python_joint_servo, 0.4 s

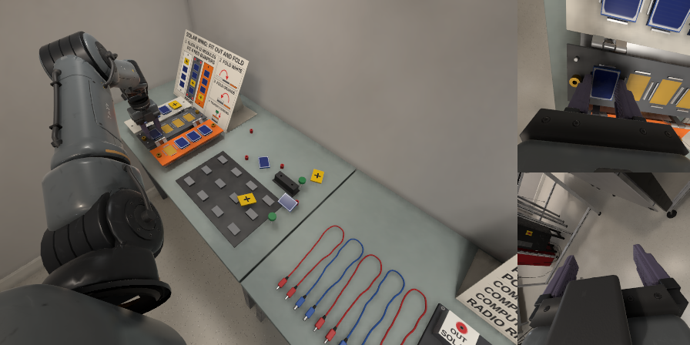R joints -55 56 -92 135 -72 -93 13, -416 -257 949, -78 -20 -59, 15 86 -49, 94. L joints 22 108 -101 56 -19 50 6, 6 873 836, 0 -1 -100, 91 42 0, 39. Torso joints 335. Base. Head 72 52. Camera 184 71 1462, 20 59 -78, 95 -32 0
right.servo_j([-0.954, 0.977, -1.605, 2.362, -1.259, -1.627, 0.219])
right.gripper.move(0.094)
left.servo_j([0.392, 1.887, -1.756, 0.981, -0.337, 0.869, 0.111])
left.gripper.move(0.039)
torso.move(0.335)
base.move(0.000, 0.000, 0.000)
head.move(1.248, 0.902)

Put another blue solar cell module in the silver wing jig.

left.servo_j([0.394, 1.886, -1.756, 0.981, -0.337, 0.869, 0.112])
left.gripper.move(0.054)
